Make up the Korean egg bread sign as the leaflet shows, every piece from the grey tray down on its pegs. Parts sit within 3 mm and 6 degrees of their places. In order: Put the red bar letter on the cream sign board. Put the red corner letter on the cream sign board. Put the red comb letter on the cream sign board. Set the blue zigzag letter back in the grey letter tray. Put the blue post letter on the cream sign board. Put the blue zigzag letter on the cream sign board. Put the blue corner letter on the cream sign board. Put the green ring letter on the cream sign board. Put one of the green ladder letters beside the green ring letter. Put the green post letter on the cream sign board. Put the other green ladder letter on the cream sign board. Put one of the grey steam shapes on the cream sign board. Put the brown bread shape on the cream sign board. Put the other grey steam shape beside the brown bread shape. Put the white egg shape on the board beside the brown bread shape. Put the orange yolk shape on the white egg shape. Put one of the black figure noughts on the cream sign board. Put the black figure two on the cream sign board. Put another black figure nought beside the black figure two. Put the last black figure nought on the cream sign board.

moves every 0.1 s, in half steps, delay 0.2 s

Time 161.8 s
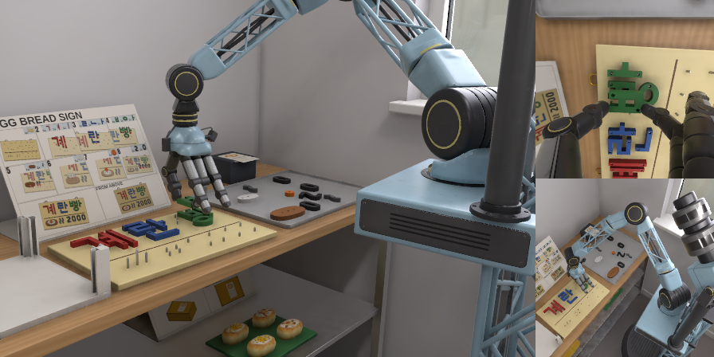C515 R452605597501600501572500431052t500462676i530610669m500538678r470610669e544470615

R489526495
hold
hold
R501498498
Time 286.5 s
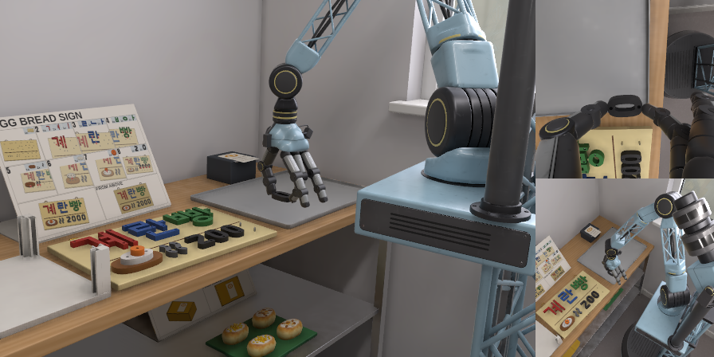C515 R510603607501600501567500426056t500460675i530611668m500539678r470607669e577441598

R439514419497502500500e434510483
R452520435i500502498e441514491
R471528461499502502500e454516500
R485528483
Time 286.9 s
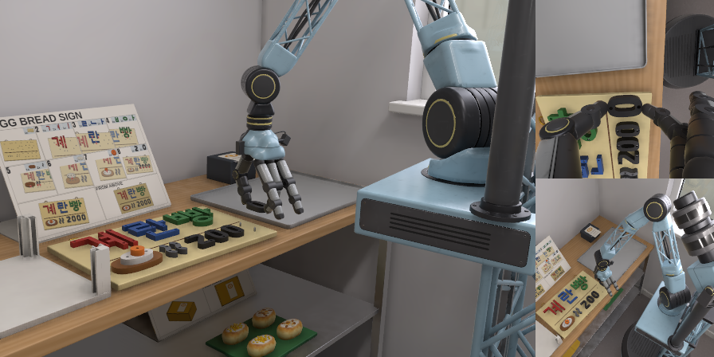C515 R497605589501600500566500425056t500460675i530610669m500539678r470608670e563443595

R496520495i500497501m500495499r500501499
hold
hold
R500498500r500499500
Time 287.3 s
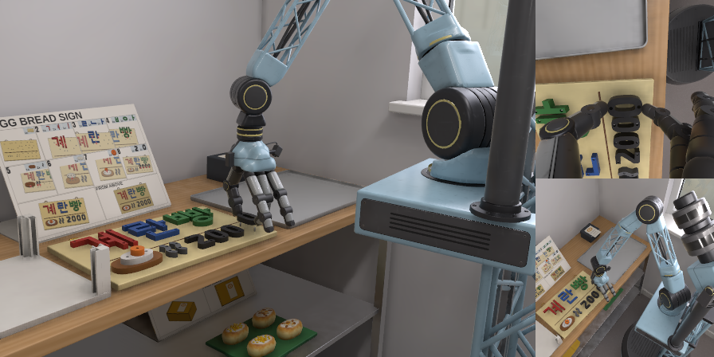C515 R494610585500600500566500425056t500460675i530609668m500539678r470608669e558445596

hold
R498502499
R498506499501500498500
R497510498502500497500
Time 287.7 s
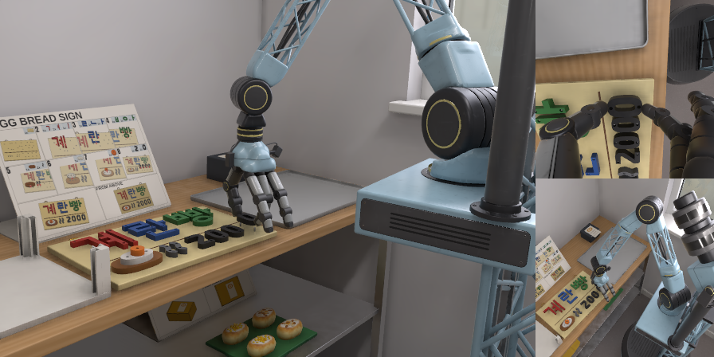C515 R494610585500600500566500425056t500460675i530608669m500539678r470607669e558445596

R498510499
R498512499
R500512500
R500512500
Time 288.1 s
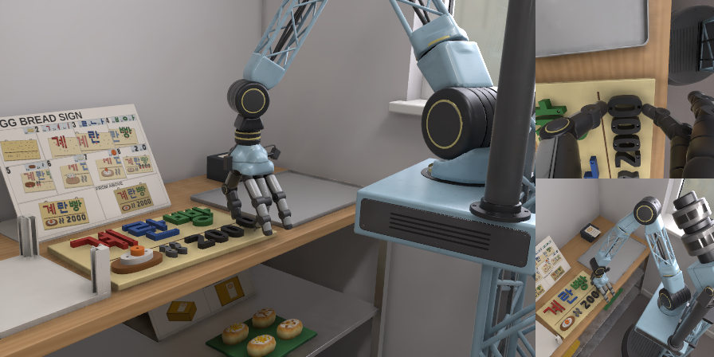C515 R493612585501600501566500425056t500460675i530608669m500539678r470607669e555446596

R500510500
hold
R500504500
hold
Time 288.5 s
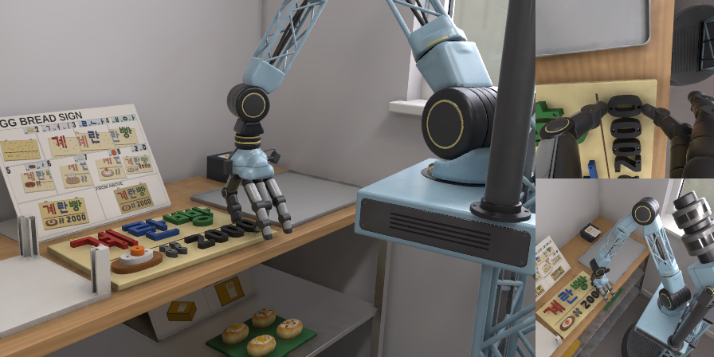C515 R493614585501600501566500425056t500460675i530608669m500539678r470607669e554447597

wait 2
R500498500t500502500m500498500
Rt500499500m500499500
Rm500501500
Rt500499500
R500498500t500499500m500501500
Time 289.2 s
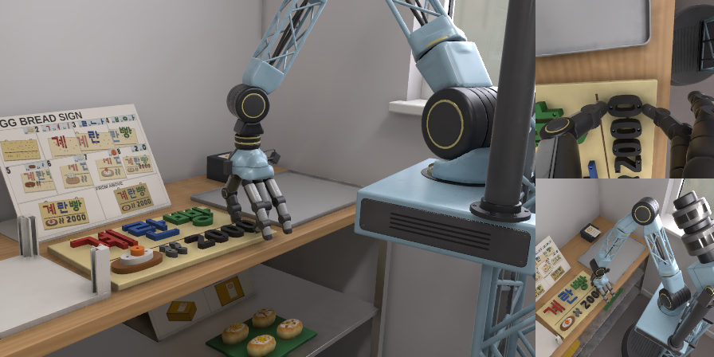C515 R493614585501600501566500425057t500459676i530608669m500539678r470607669e554447596

R500496500t500498500m500501500
R500490500t500496500m500503500
R500480500i500506497r500506497
R502464501i500510493m500503500r500511493
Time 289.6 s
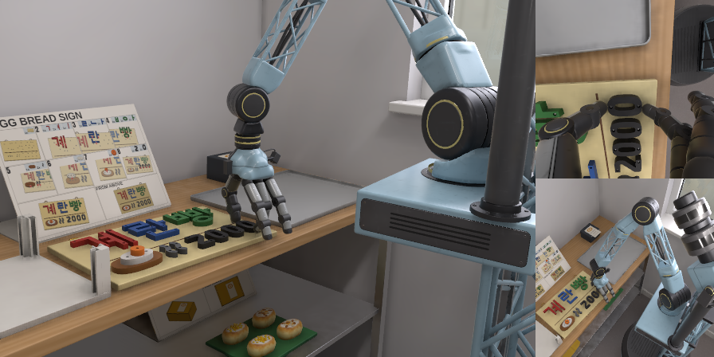C515 R493613585501600501566500425060t500457676i530608669m500540678r470607669e554447596

R503450502i500511492r500512491
R511430505i500510492r500510492
R520416509r500507494
R535416517i500505496
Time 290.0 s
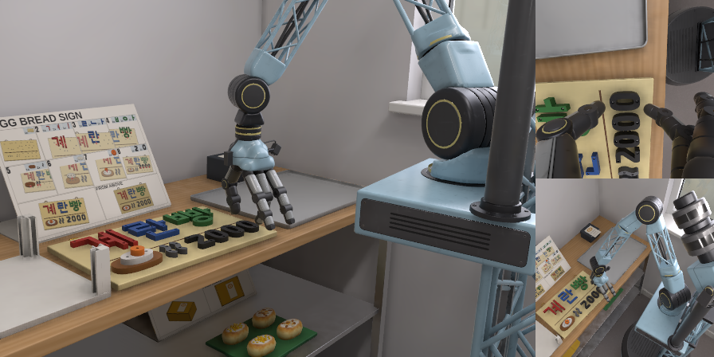C515 R494605585501600501566500425065t500455676i530618662m500543678r470618662e562441593

R546426522497500501500r500502498
R552436527e577458449
R555444529i500501499r500501499e569462446
R557452527e561468450
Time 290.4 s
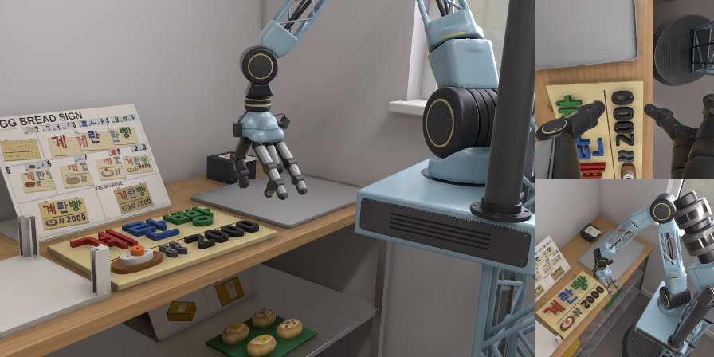C515 R501589588500600501566500425066t500455676i530624658m500543678r470624658e579432584

R555458529
R557462530
R555466529500500500500
R557470527
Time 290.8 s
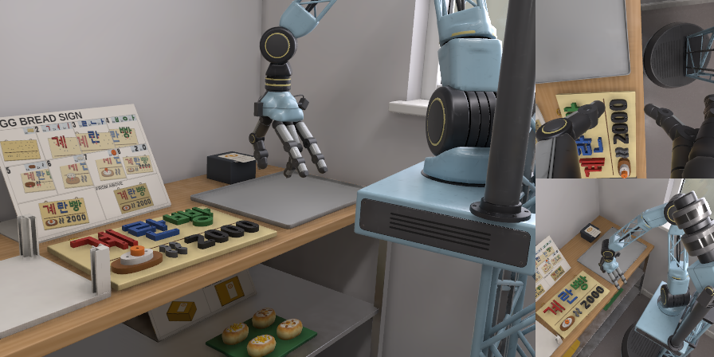C515 R512580594500600501566500425066t500455676i530624657m500543678r470624657e590426573

R557472530
R558474528
R549478524
R536484518e519494472
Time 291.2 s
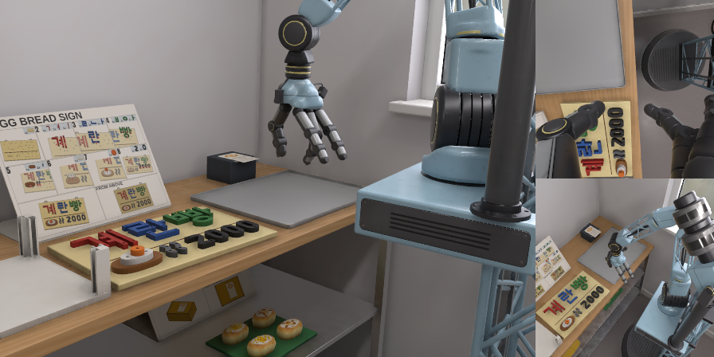C515 R523574600500600501566501425066t500455676i530624657m500543678r470624657e597422562

R519490511
R510496507
hold
R498500499500500500500
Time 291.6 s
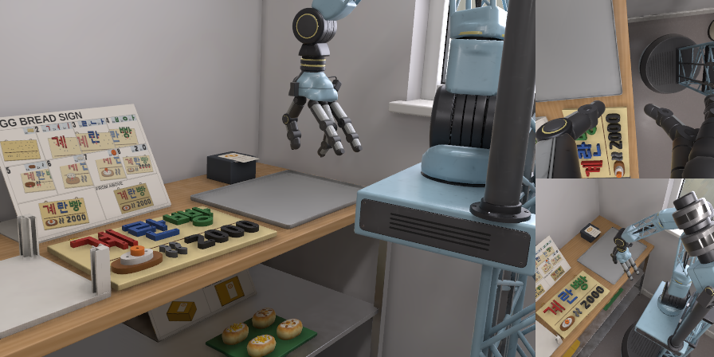C515 R530571603500600501566500425066t500455676i530624657m500543678r470624657e600421558

R500500500
hold
hold
hold
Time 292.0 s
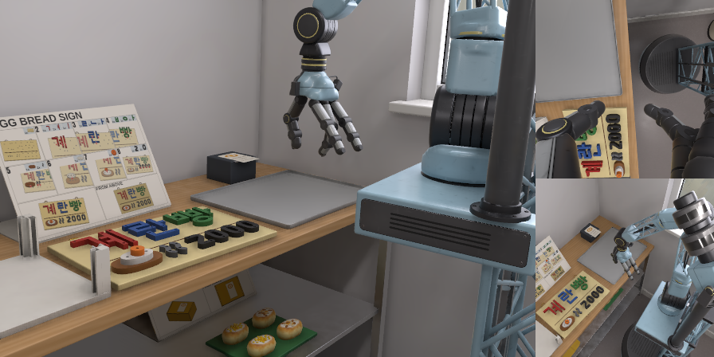C515 R530571603500600501566500425066t500455676i530624657m500543678r470624657e600421558

hold
hold
hold
hold
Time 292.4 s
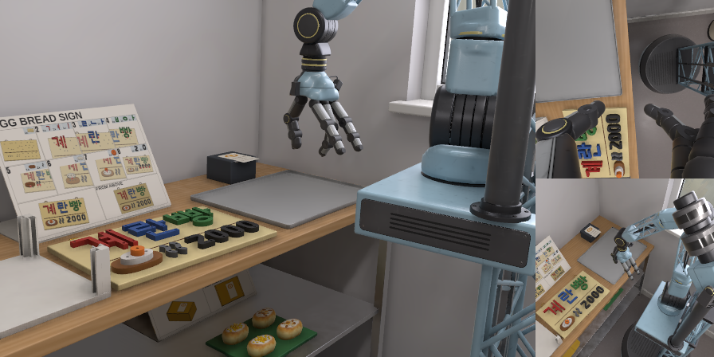C515 R530571603500600501566500425066t500455676i530624657m500543678r470624657e600421558

hold
hold
hold
hold
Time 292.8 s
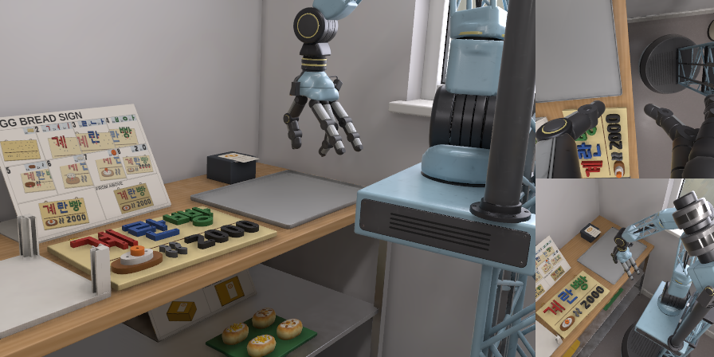C515 R530571603500600501566500425066t500455676i530624657m500543678r470624657e600421558

done
